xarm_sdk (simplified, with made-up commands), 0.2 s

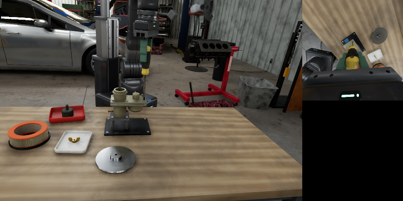R 395 -287 295, 0 0 -100, 32 -95 0, 32. Base. Camera 863 -846 439, -56 73 -39, 77 63 7
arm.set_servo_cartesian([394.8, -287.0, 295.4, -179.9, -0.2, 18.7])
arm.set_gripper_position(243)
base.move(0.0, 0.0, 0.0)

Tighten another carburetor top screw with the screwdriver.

arm.set_servo_cartesian([394.3, -284.9, 293.0, -179.4, -0.1, -10.3])
arm.set_gripper_position(168)
base.move(0.1, 0.1, 0.0)
